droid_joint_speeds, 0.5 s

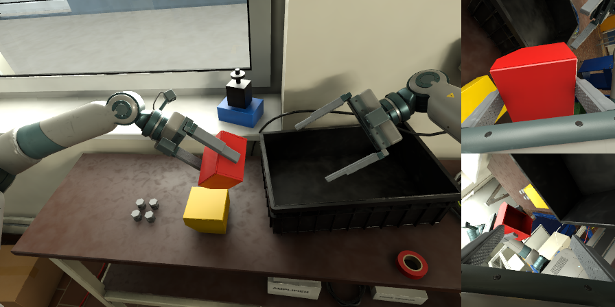R joints 104 55 -97 79 -20 87 -122, 589 -247 237, -27 86 -44, -66 -50 -57, 128. L joints 98 38 -83 105 126 -53 42, 562 -27 211, -8 -79 -60, -29 -56 78, 110. Torso joints 623. Camera 108 -147 684, 71 15 -68, 12 -99 -9

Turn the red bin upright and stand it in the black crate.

[-0.23, 0.17, 0.02, 0.32, 0.52, -0.48, 0.02, 0.00, -0.45, -0.20, 0.34, -0.03, 0.02, 0.43, -0.49, 0.22, -0.001]
